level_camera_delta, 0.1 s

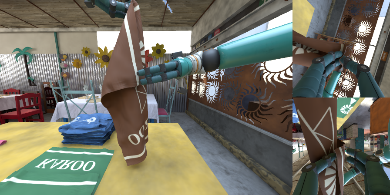R -11 -9 277, -94 23 -26, 27 1 -96, 26, tips 0 -22 145, 12 21 146, -12 21 146. L -44 -204 313, 89 37 28, 30 -92 25, 0, tips 0 3 146, 12 -5 147, -12 -5 148. Base. Head 0 10. Camera 1098, 0 17 98, 100 0 0

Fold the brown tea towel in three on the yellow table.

R500500500500500500499t500500500i500500500m500500500 L500500500t500474483i500521489m500524487 B500500500
